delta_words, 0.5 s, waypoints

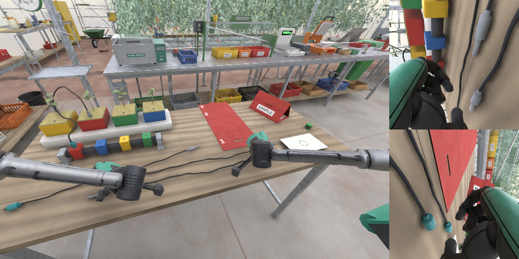R 292 446 408, 72 66 21, -28 -1 96, 18, tips 17 24 106, 17 70 108, 6 44 74, -10 40 66, -21 39 59. L -291 447 239, -71 67 -21, 29 0 -96, 14, tips 17 -26 107, 17 -68 108, 6 -43 74, -9 -41 66, -21 -39 60. Base. Head -16 35. Camera 1350, 1 64 77, 100 -2 0

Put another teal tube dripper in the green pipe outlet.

R left 11 down 34 near 5 tipaway 0 open 1t500500500i499501500m500500500r500500500l500500500 L left 3 down 20 near 2 tipaway 0 open 1t500500500i500500500m501500499l500500500 B500500500
